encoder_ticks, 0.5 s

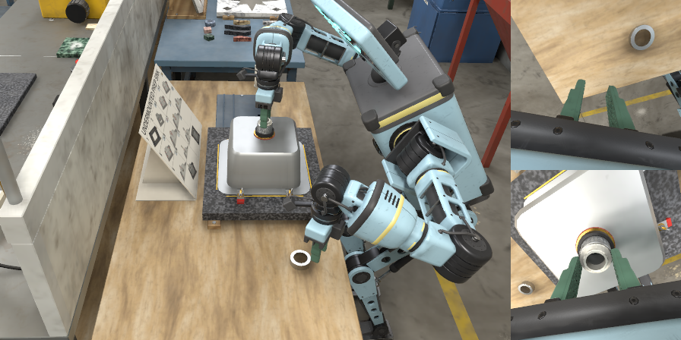R joints 141 14 -86 92 -72 97 95, 475 -13 234, 1 -1 -100, -26 -97 1, 43. L joints 149 92 -96 116 99 -109 -6, 371 486 190, 0 0 -100, -53 -85 0, 31. Torso joints 317. Base. Camera 580 1259 1076, -5 -77 -63, -100 4 3
3656,2210,1064,3098,1227,3156,3124,43,3745,3094,960,3371,3170,813,1980,31,317,0,0,2048

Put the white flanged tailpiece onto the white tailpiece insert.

3657,2210,1065,3097,1228,3158,3124,55,3745,3094,960,3371,3170,813,1980,31,317,0,0,2048
